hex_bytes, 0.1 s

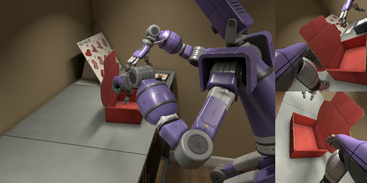R 19 431 1372, -1 100 0, -70 -1 -71, 96, tips 15 -36 107, 21 129 108, 4 129 108, -12 129 106. L -63 421 982, -20 93 32, 49 37 -79, 21, tips 15 -22 125, 15 -73 125, 6 -44 74, -10 -40 66. Base. Camera 1385, 0 37 93, 100 0 0

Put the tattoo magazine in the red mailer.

7C978B8258007FF855018800800800800800800800800800800800800800800800800800800C5B800800800800800800800800800800800800800800800
